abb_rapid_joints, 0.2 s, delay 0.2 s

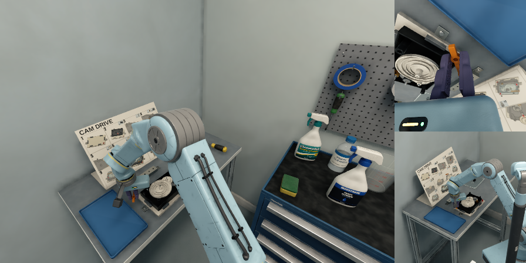R joints -13 39 16 97 -29 54 32, 549 221 88, 0 -1 -100, 17 99 -1, 13. Torso joints 523. Base. Camera 23 151 682, 79 -31 -53, -37 -93 0
MoveAbsJ [-13.5,38.9,16.3,96.7,-28.9,54.1,31.6], vmax, fine, tool0;
g_MoveTo 12.9;
Set_torso [522.9];
Set_base [0.0,0.0,0.0];

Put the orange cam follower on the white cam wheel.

MoveAbsJ [-14.5,39.6,8.7,93.8,-22.6,55.2,50.2], vmax, fine, tool0;
g_MoveTo 0.4;
Set_base [-0.2,-0.1,0.0];
